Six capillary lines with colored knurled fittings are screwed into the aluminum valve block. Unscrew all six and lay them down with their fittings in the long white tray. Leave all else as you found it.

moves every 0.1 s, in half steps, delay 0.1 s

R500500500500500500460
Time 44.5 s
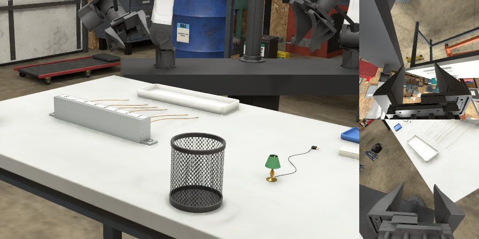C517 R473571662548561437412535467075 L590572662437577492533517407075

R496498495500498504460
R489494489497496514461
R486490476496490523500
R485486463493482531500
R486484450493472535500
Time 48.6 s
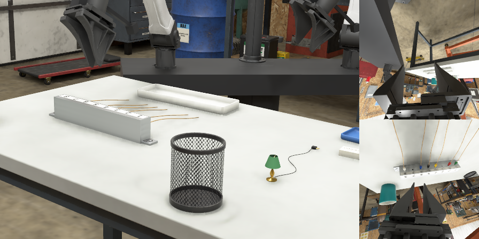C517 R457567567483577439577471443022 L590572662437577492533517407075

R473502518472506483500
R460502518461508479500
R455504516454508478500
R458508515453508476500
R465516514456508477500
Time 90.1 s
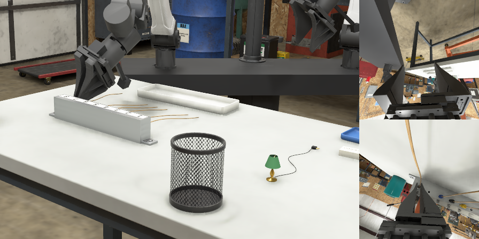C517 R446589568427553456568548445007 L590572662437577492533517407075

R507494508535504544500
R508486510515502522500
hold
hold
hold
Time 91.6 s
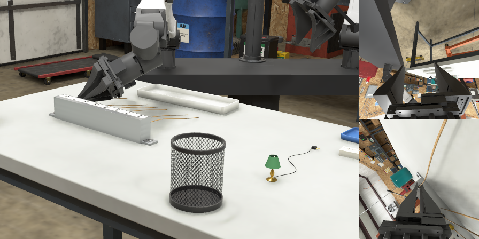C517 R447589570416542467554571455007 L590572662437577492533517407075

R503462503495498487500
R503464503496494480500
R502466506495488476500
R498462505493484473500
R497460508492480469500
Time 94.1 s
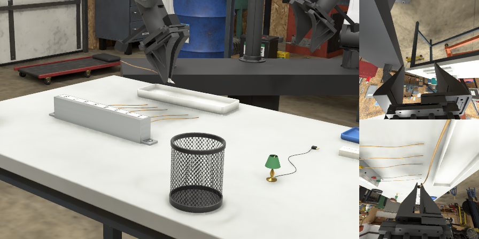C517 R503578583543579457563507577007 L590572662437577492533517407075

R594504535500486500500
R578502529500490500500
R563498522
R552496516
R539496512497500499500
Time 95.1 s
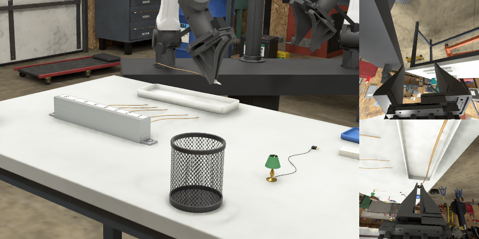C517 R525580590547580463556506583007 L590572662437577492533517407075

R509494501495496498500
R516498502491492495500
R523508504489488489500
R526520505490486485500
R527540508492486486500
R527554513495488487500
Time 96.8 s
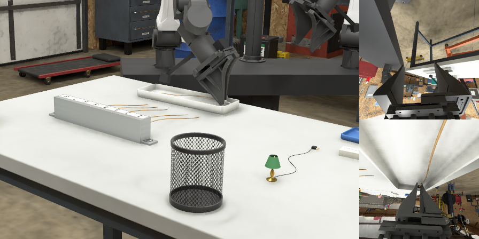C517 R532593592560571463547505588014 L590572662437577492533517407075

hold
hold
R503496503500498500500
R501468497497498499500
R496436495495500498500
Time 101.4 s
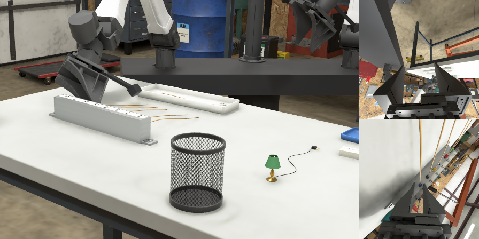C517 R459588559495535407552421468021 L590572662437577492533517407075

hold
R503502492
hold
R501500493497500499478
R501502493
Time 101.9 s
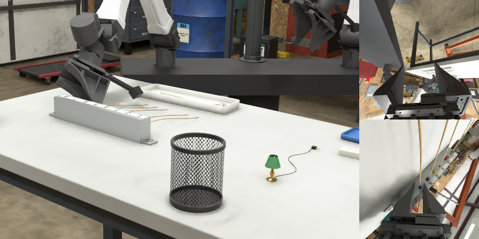C517 R459588558495535407552421468019 L590572662437577492533517407075

hold
hold
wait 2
R498492494516504524500
R498484494534504551500
R498500496558506578500
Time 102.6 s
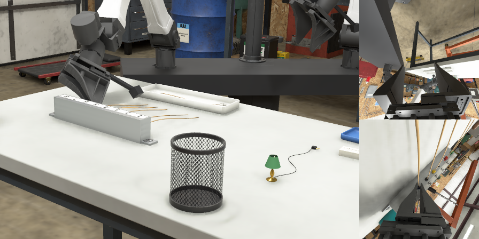C517 R460588558491541409560429462008 L590572662437577492533517407075

R497518499572506592500
R500518504579508600500
R500516506581506603500
R501508508581506603500
R503502507577506600500
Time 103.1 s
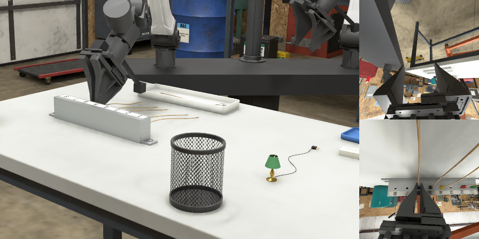C517 R459589558449561440580508441008 L590572662437577492533517407075

R505498507568506587500
R507496506553504567500
R507504508536502541500
R508508510
R509508507510500509500
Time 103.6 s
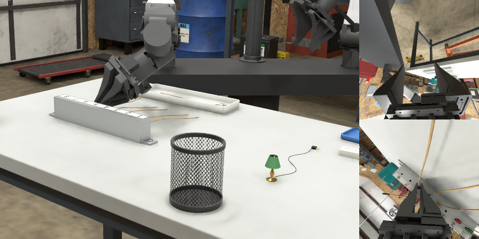C517 R458589559423550460564559450008 L590572662437577492533517407075

hold
hold
R507508508509500505500
hold
hold
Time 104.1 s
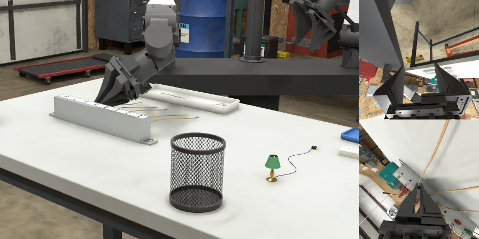C517 R458590558422549461563559450008 L590572662437577492533517407075

hold
R505494502493500488512
R502484499477500470500
R503484503459498447500
R504484505446496431500
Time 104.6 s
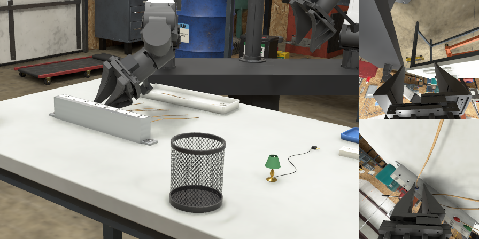C517 R459590558430556456570545445020 L590572662437577492533517407075

R502484504437496420500
R501480497431496416500
R502478495429494416500
R502478495429494416500
R504494498433494415500
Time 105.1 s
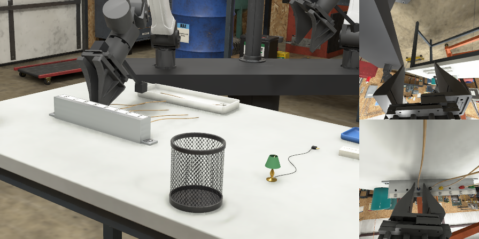C517 R459589558468560426578472444020 L590572662437577492533517407075

R503508503438494417500
R501504508449494428500
R500494504459496447500
R497482499482500482500
R498480494507502517480
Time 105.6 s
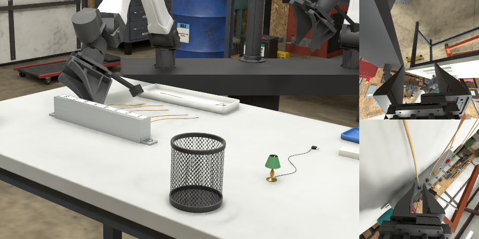C517 R460587558494538408556425466020 L590572662437577492533517407075

R497504497541506553500
R497518497565506581500
R496520502582508601500
R494516502585508610500
R494508502585508610500
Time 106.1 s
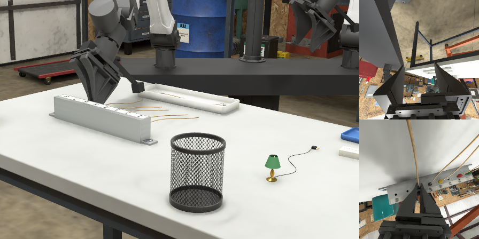C517 R459589557462561431580484442007 L590572662437577492533517407075

R496498500580508608500
R498490494566508594500
R500486494550506575500
R506498498533504545500
R506512504521502524500
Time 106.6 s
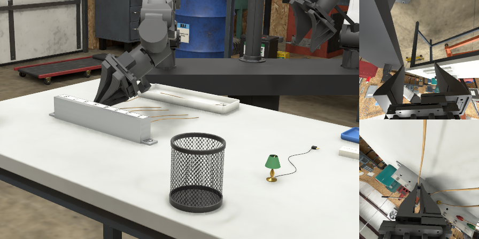C517 R458589558423551461564557449007 L590572662437577492533517407075

R506516504510500509500
hold
hold
hold
hold
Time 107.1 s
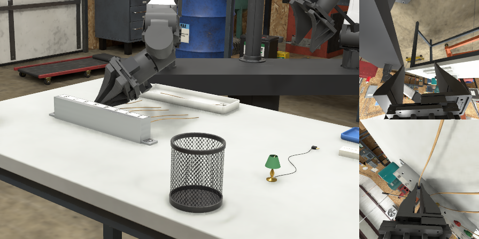C517 R458590558422550462563561451007 L590572662437577492533517407075

hold
hold
hold
hold
hold
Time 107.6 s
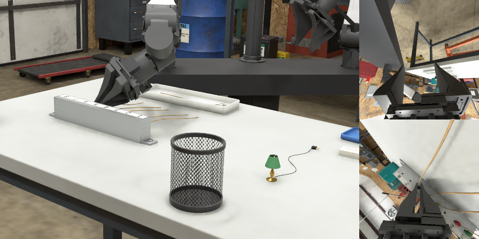C517 R458590558422550462563561451007 L590572662437577492533517407075

hold
R501506502500500500512
R499498503488500487500
R499490507475500469500
R504488509459498446500
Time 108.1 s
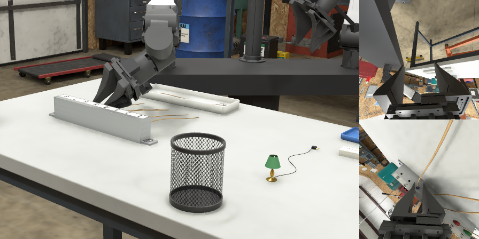C517 R458591559425553460566555448019 L590572662437577492533517407075

R503484507444496430500
R503484501435496420500
R503480497430496418500
R505478496429496416500
R507478495429494416500
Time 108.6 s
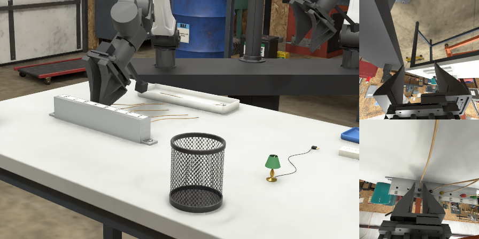C517 R458590559460563433580487441019 L590572662437577492533517407075

R506490498433494415500
R506500498437496418500
R503498503447496429500
R503490501459496447500
R498478494479498480500
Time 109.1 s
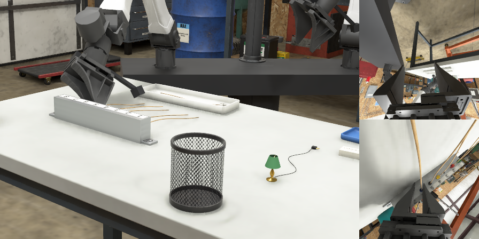C517 R460589559494541409557427463019 L590572662437577492533517407075

R494474491501502513480
R491486493529506544500
R491488495549508569500
R494504496565508586500
R494518500572506592500
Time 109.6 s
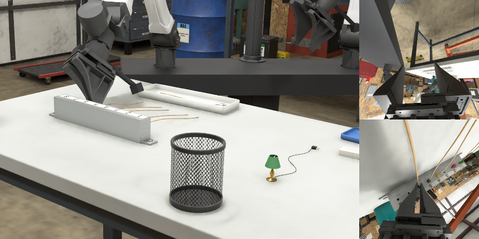C517 R459588558477555419574456449007 L590572662437577492533517407075

R494520502574506593500
R496514502574506593500
R497506499572508594500
R497500497566508590500
R500494494551506572500
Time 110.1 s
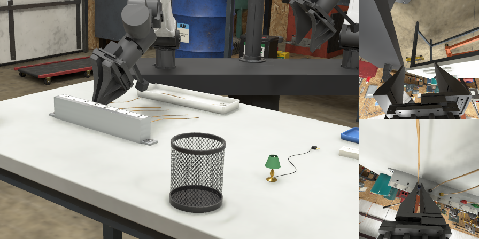C517 R458589558433558453573538443007 L590572662437577492533517407075

R502496495531502546513
R504496498504500509500
R503492503482498477500
R504494505461498451500
R506496509448496430500
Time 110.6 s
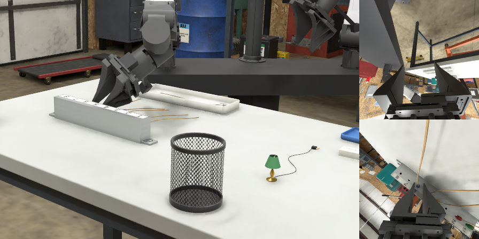C517 R458590559430557456571545445020 L590572662437577492533517407075

R502490506437496420500
R502482499430496418500
R503478497429496416500
R506478498429494416500
R506492500433494415500
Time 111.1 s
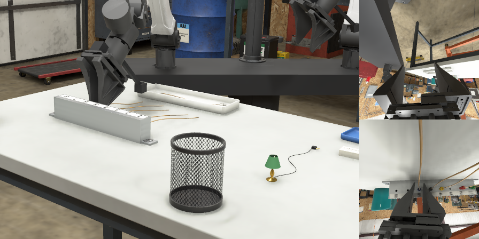C517 R459590559469560426578472444020 L590572662437577492533517407075

R504502500438494417500
R503498503448496430500
R501492502459496447500
R497480497480500482500
R495478493506502515479
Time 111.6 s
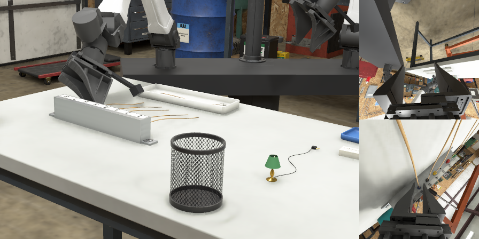C517 R460587558494538408556425466020 L590572662437577492533517407075

R494504496540506551500
R495518498565506581500
R498508496578506602500
R498502501583506609500
R496498502586508612500
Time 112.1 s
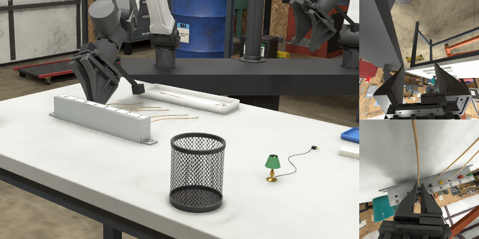C517 R459590557462561431580484442008 L590572662437577492533517407075

R496492500580508608500
R500480494565506592500
R503478492549504573500
R507490495531502546500
R507506501521502524500
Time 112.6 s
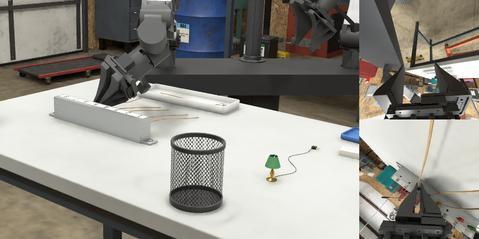C517 R457589558423551461564558449008 L590572662437577492533517407075

R509506501
R506504500
hold
hold
hold
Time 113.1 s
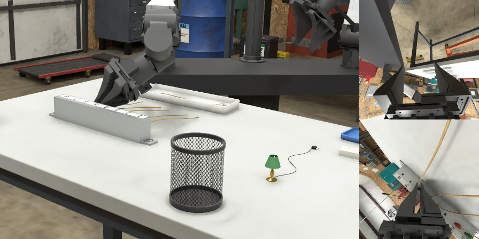C517 R458590559422550463562561451008 L590572662437577492533517407075

hold
hold
hold
hold
hold
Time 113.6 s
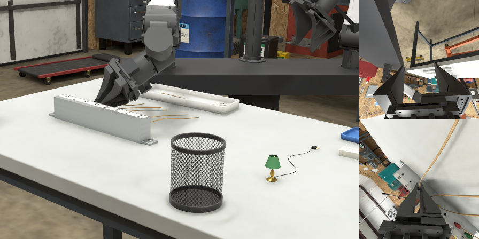C517 R458590559422550464562561451008 L590572662437577492533517407075

hold
hold
R503496501488498487512
R502492506473498470500
R507494508456496444500
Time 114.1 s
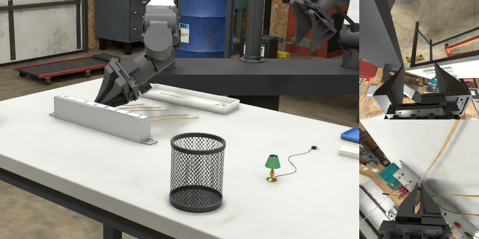C517 R458591559425553461566555449020 L590572662437577492533517407075

R509486505443496428500
R504480500433498419500
R502476499429498416500
R501476497429496416500
R503478497431494416500
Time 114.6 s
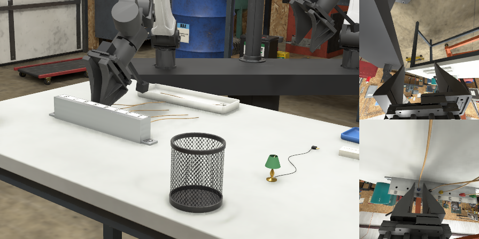C517 R459590559461563433580487441020 L590572662437577492533517407075

R504488498434494417500
R503494501437494418500
R500492500445496429500
R500486500457498446500
R494474491477500481500
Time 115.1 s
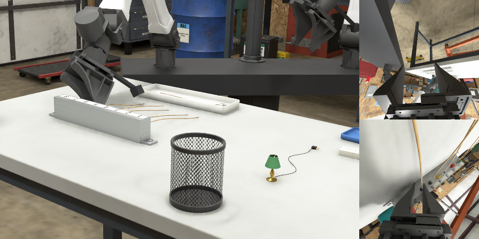C517 R460589559494542409557427463020 L590572662437577492533517407075

R491464484499502513480
R490476487527504545500
R492484490549506569500
R494500491563508587500
R496516495572508594500
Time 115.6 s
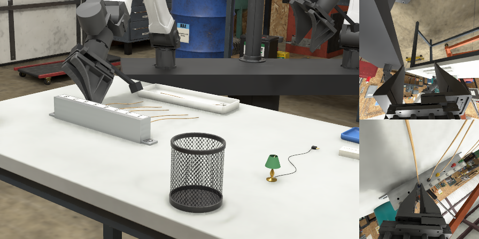C517 R459588558478555420574456449008 L590572662437577492533517407075

R497518497573506596500
R497514499572506594500
R497508497568506593500
R498502494564506589500
R500498494549506569500
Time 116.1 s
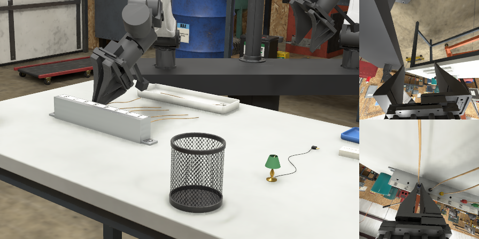C517 R458588558433558453573538443008 L590572662437577492533517407075

R504498494531504546512
R503500501506500510500
R503500507483498479500
R504498509463496450500
R505494513448496430500
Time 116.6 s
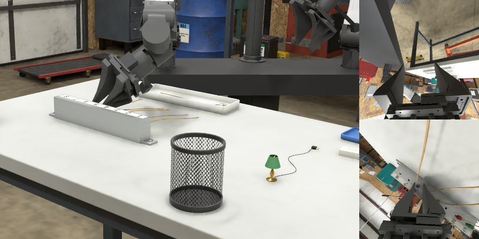C517 R458590559430557456571545446020 L590572662437577492533517407075

R502486506435496420500
R502480499430496418500
R501476497429496416500
R503476497431494416500
R504488498434494417500
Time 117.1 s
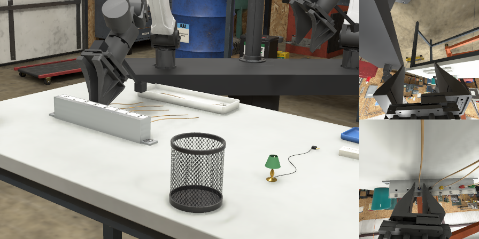C517 R459589559469560426578472444020 L590572662437577492533517407075

R504498498437494418500
R503498503445496429500
R500490500457498448500
R496478495480500482500
R495478493504502516480
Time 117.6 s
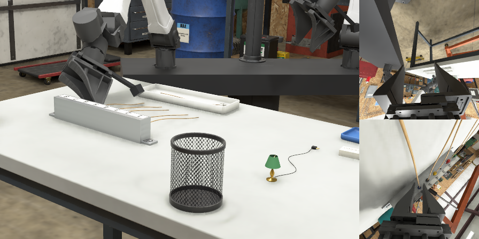C517 R460587558494538408556425465020 L590572662437577492533517407075

R496504495540504551500
R498518496565506581500
R498520501582508603500
R496516502585508610500
R497510499586508612500
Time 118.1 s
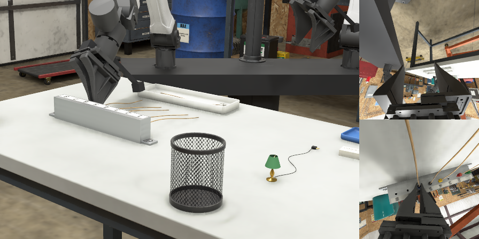C517 R459589558462561430580483442007 L590572662437577492533517407075

R497502497582508607500
R500492494568508593500
R501490491551506572500
R506502498533502545500
R508516503520500522500
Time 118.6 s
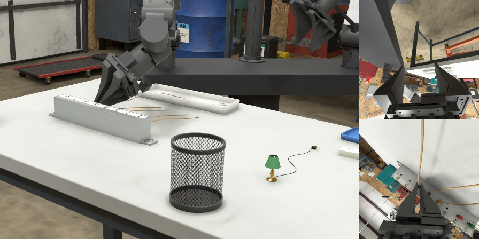C517 R458588558423550461563557448007 L590572662437577492533517407075

R508520503510498509500
R504512500
hold
hold
hold
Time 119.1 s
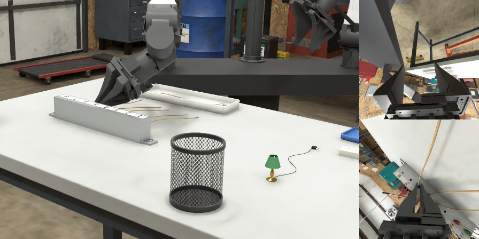C517 R459589558422550462562561451007 L590572662437577492533517407075

hold
hold
hold
hold
hold
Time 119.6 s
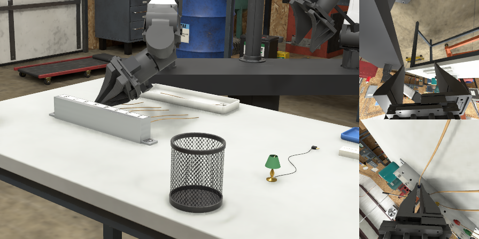C517 R459589558422550462562561451007 L590572662437577492533517407075

hold
hold
R501498502488500487512
R502492504475500469500
R506492510459496446500
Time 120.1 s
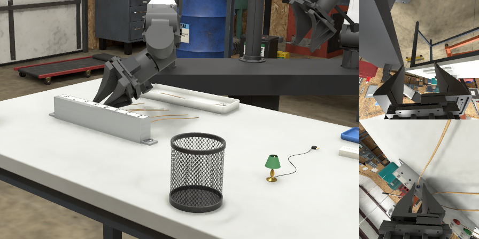C517 R458591559425553461566555448019 L590572662437577492533517407075

R504488509445496427500
R502486506435496419500
R502482499429496416500
R505482496429496416500
R506482498431494416500
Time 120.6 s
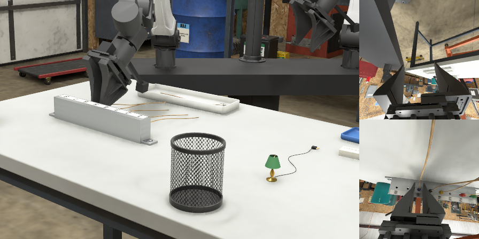C517 R459590559460562433580487441019 L590572662437577492533517407075

R506492498433494415500
R502496499437494418500
R501492502445496429500
R496502502506502510500
hold
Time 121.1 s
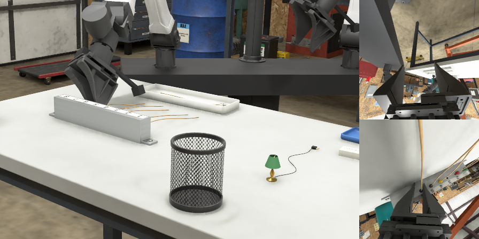C517 R460591559481554418571450450019 L590572662437577492533517407075

hold
R498500501
L500500500
hold
hold
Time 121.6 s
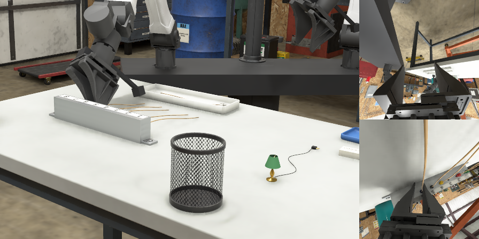C517 R459591559479555419572453449019 L590572662437577492533517407075

hold
R500490504503500501503
R497478510502500499500
R494464511493500494500
R490448508481498486500
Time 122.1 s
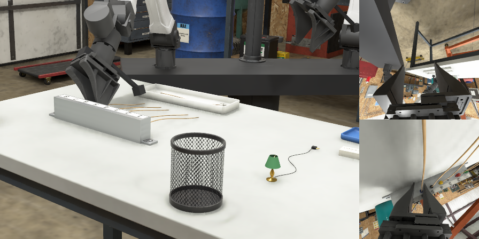C517 R459590560480555419572452449022 L590572662437577492533517407075

R487446510473498476500
R483456511471498471500
R486484512476500467500
R491508515481500469500
R496512510482500473500
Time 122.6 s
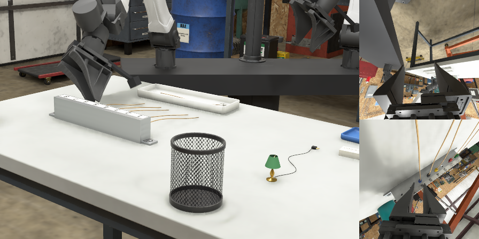C517 R457585562491545411560432459022 L590572662437577492533517407075

R496510506485498478500
R496512506489498483500
R497518508495500487500
hold
hold
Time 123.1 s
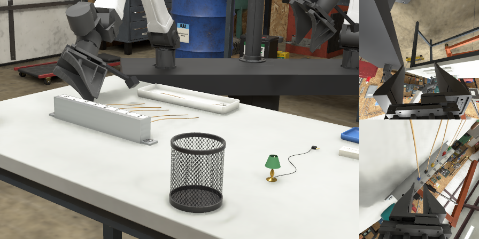C517 R456584563496537407553422466022 L590572662437577492533517407075

R500516504
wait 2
R499516503500500496500
R499518503500500494500
hold
R500514504
hold
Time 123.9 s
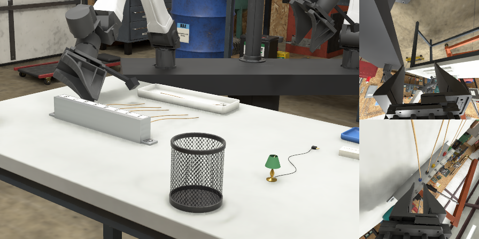C517 R456585563496537407552421467022 L590572662437577492533517407075

hold
R501510491497500499500
R505510481496502500500
R507514474
R511516470
R515512472
